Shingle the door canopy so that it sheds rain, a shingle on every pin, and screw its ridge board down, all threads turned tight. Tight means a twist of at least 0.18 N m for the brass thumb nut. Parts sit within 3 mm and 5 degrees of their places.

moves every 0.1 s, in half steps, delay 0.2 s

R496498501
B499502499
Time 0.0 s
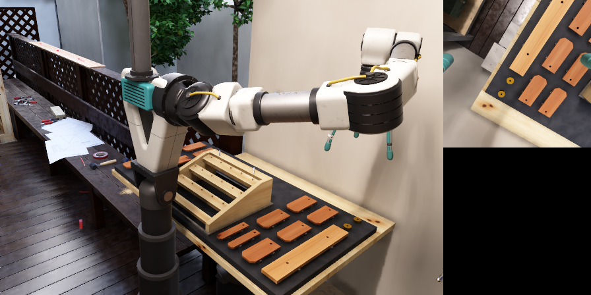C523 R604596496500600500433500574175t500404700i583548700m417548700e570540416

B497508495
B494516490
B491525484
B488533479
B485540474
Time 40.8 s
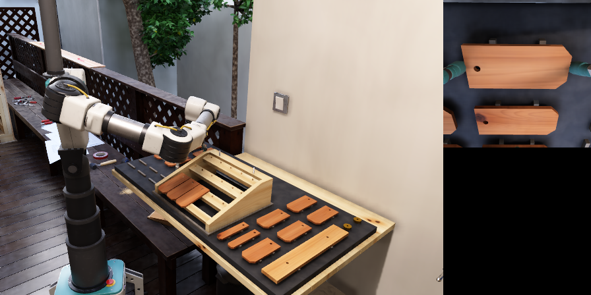C523 R466675625483597520403487481148t500423700i567540699m425543699e466610523

Ri493490503
Rt500507501i492489502
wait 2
R498476501
R498450501
R499414498501502497500
R497396495502502496500e512444492
R497412495
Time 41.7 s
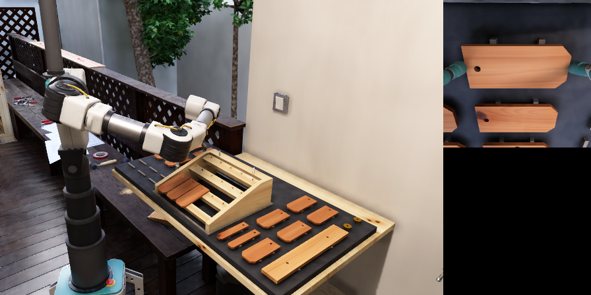C523 R466672625483597520403487481147t500423700i567539700m425543699e466608523

R496444498
R497476499
hold
hold
hold
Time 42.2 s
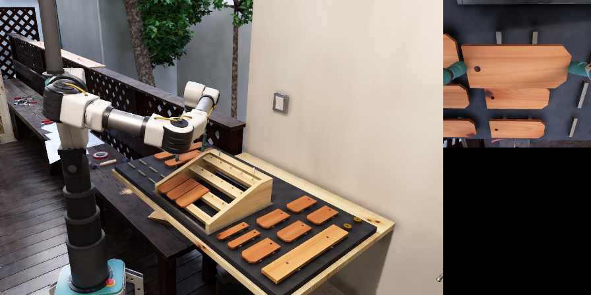C523 R466659624485597521402489482147t500423700i567539700m425543699e468601522

R497472499
R499446491502498499500
R503416472502498496500
R505402446504500495500
R513410412506500494500
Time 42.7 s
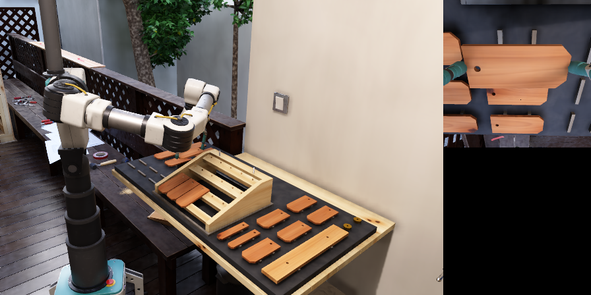C523 R466654624485597521402489482147t500423700i567539700m425543699e468600522

R517432382506500494500
R521462360506500494500
R521488348504500492500
R521510346506500491500
R521522346506498491500
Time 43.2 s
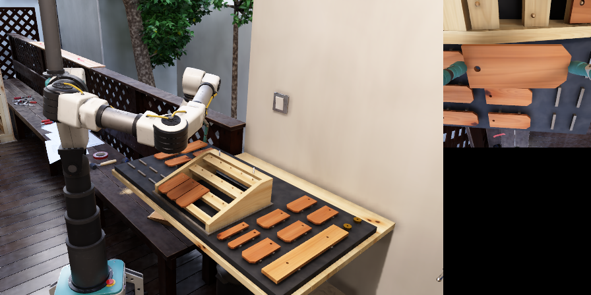C523 R470641605489596525402494481147t500423700i567539700m425543699e465593505

R522532347506498491500
R522536347506500491500
R522538347506500491500
R522540347506500491500
R522540347504500492500
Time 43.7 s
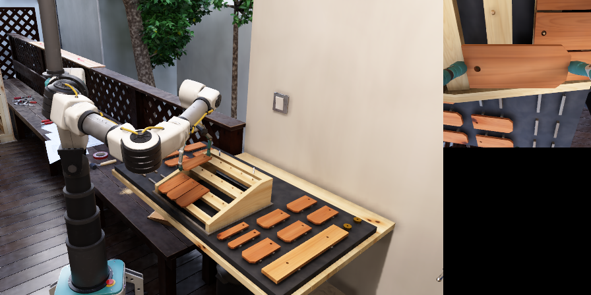C523 R475646576495595529402501481147t500423700i567539700m425543699e449595476

R523542352504500492500
R521542360503500493500
R521544374503500493500
R520546404
R516546434502500496500
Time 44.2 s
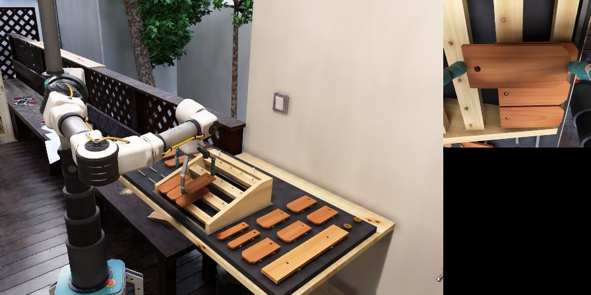C523 R479654548499594533402506481147t500423700i567539700m425543699e427594456

R510534464
hold
hold
hold
hold
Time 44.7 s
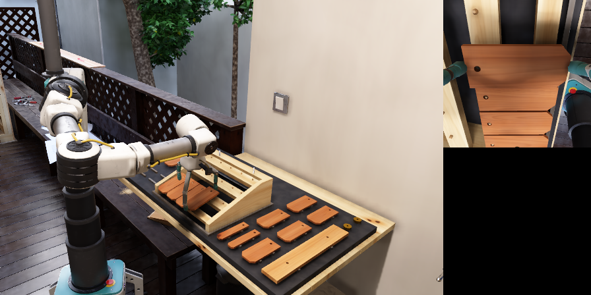C523 R482661537501594534402508481147t500423700i567539700m425543699e418592450

R499506503501500502500
R502514503
R503520505
R503520505501498502500
R502518506
R501512504
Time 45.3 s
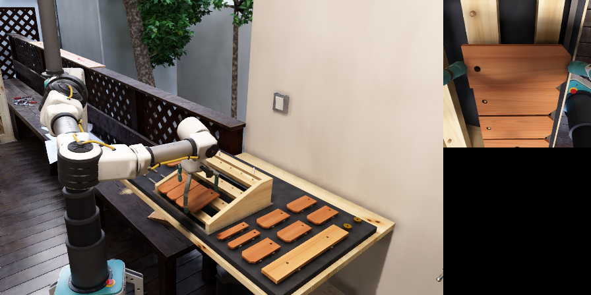C523 R483664537500594535402508481147t500423700i567539700m425543699e418593450

hold
R498502501
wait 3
Rt500491500i507504500
Ri508505500
Rt500490500i509505500
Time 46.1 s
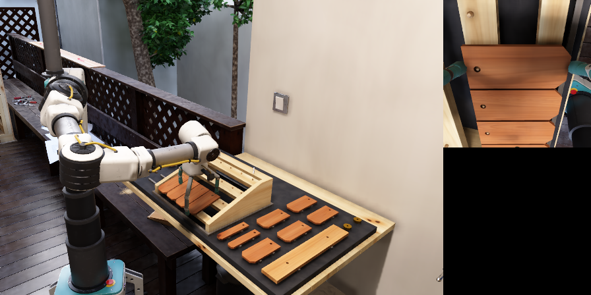C523 R483666537500594535402507480147t500423700i567539700m425543699e419594451

Ri504503499
Rt500500499i500500499
Rt500502499i498499499
hold
Rt500501500
hold
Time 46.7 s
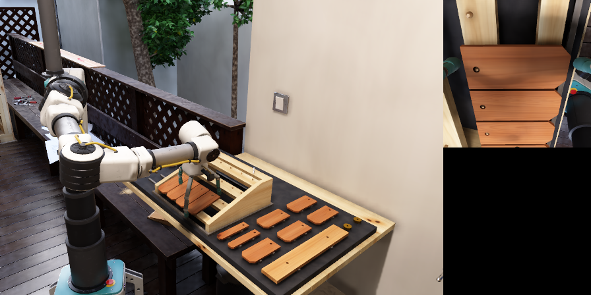C523 R483666537500594535402507480159t500414699i574543699m425543699e419594451

hold
R492476506t500499500i501501500
R486454512
R475436538498500501500e513482505
R468432570497500502500e534492518
R461436603496500505500
R459444625496500505500
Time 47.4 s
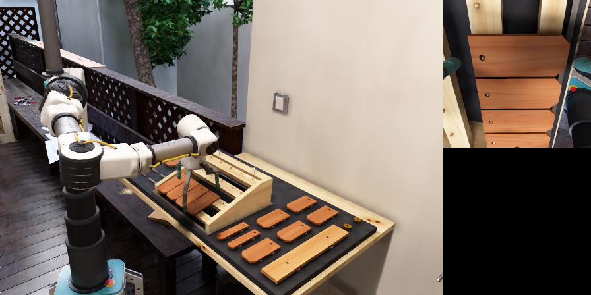C523 R481660540500594535402507480160t500414699i575544699m425543699e419593451

R458452637496500505500
R457458643494500506500
R456462646494500506500
R457466647494502506500
R457468647494502506500e599504614
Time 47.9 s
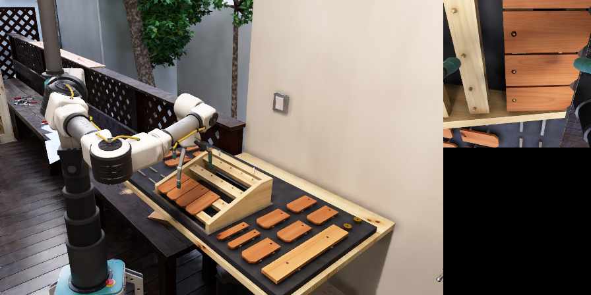C523 R474651563496595532402503480160t500414699i575544699m425543699e434595461

R457468647493500507500e597500625
R457468647493500507500e590492630
R459468646493500507500
R459470646494500506500
R457474647494500506500
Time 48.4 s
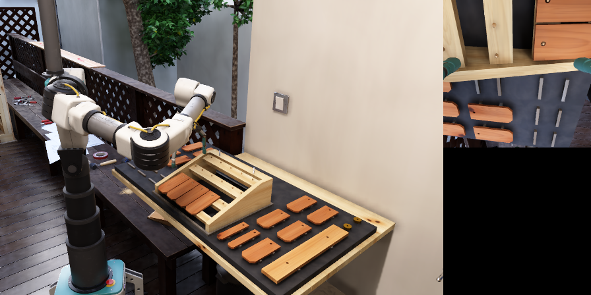C523 R467645590492596528402497481160t500414699i575544699m425543699e454596483

R458482649494500506500
R457494647493500504500
R458514645493500504500
R459536639493502504500
R460566623496502505500
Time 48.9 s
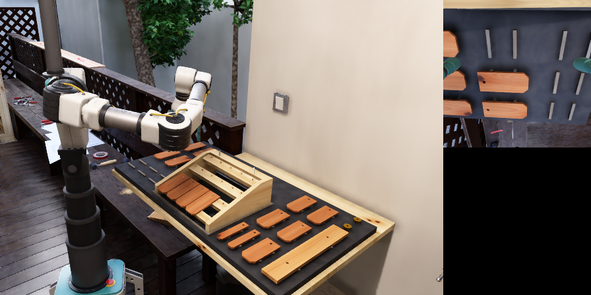C523 R460642618488596524402492481160t500414699i575544699m425543699e467594512

R467590605496502505500
R474606576498500504500
R480608552
R485598532498500501500
R489580519
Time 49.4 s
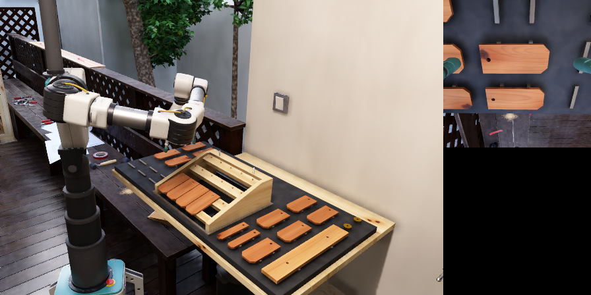C523 R454656639484597520402488482160t500414699i575544699m425543699e469599535

R492554510
R494528506500500500500
hold
R498502501
hold
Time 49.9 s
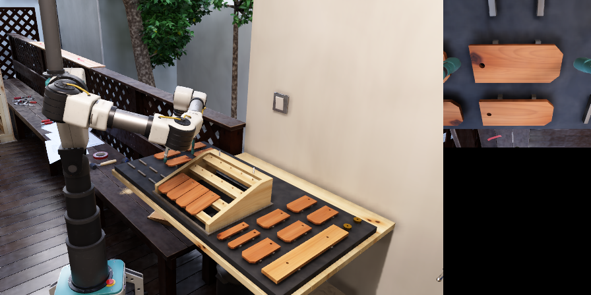C523 R452668642484597520402487482160t500414699i575544699m425543699e468606539

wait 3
R494512506
R492526510
R489534512
R491532511
R493522507
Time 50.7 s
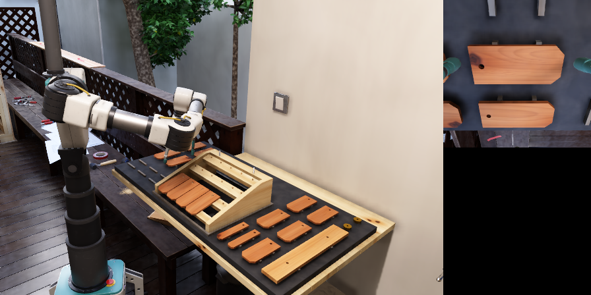C523 R452670642484597520403487482160t500414699i575544699m425543699e467607539

hold
hold
R497500502
hold
hold
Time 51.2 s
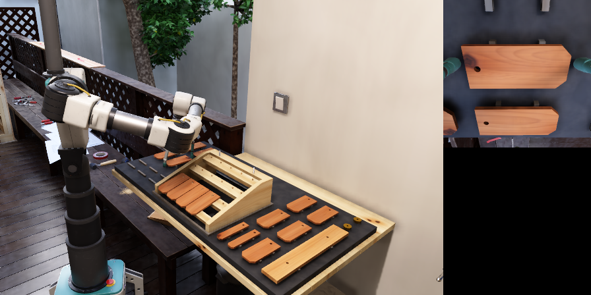C523 R451675643484597520403487482160t500414699i575544699m425543699e467609540

Rt500510500i492495500
hold
Ri493496500
Rt500502500i497498500
Rt500503501i495496501
Rt500504501i494494501
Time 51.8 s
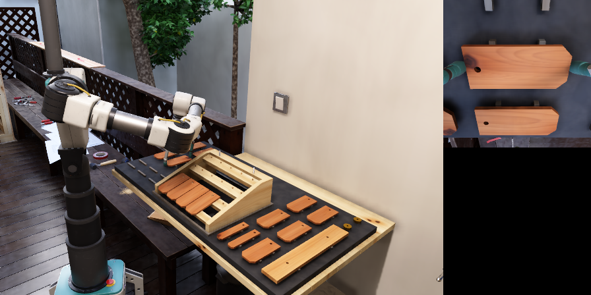C523 R451675643484597520402487482149t500422699i568540699m425543699e467609540

Rt500506501i493493501
Rt500507501i493492501
Rt500508501i493491502
Rt500508501i493490502
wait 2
R498474501
R499446498502500499500
R500410490
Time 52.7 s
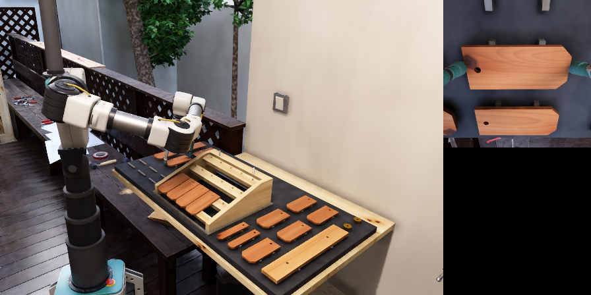C523 R451675643484597520403487482147t500424700i567539700m425543699e467609540

R503394483502500496500
R503412483
hold
R499476496500500500500
hold
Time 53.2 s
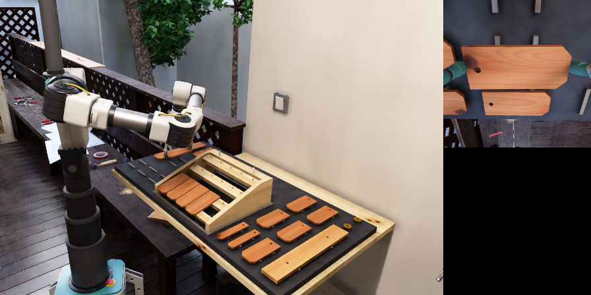C523 R452661641485597521402489482147t500424700i567539700m425543699e468603538

hold
hold
R498474497
R502452489
R510426464501500497500
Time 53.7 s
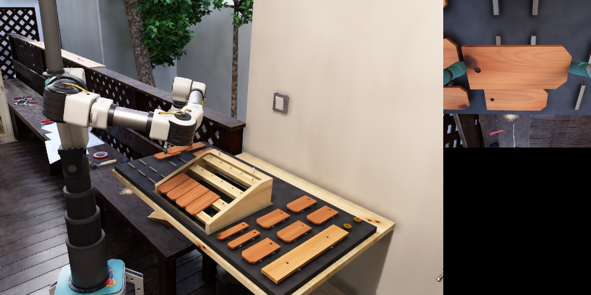C523 R452658641485597521402489482147t500424700i567539700m425543699e469601538

R519418439502500496500
R528428406504500495500
R536444382504500495500
R542466365504500495500
R543482357504500495500
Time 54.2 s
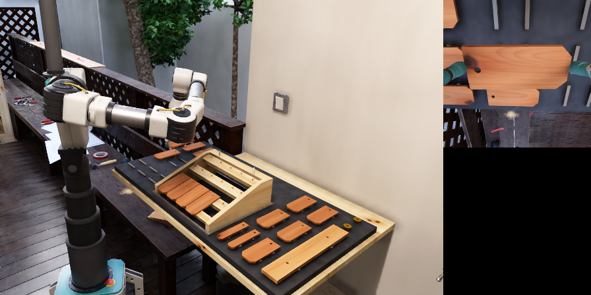C523 R455646631487597523402491482147t500424700i567539700m425543699e470596530

R545498356504500495500
R544506354504498495500
R545510356506498494500
R544514354506498494500
R545514356504500492500
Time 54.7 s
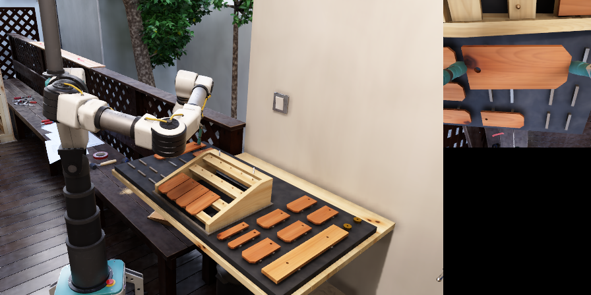C523 R464643604490596526402495481147t500424700i567539700m425543699e464595503

R544516354504500492500
R543514357504500492500
R544514354503500493500
R545514356503500493500
R545516356504500492500
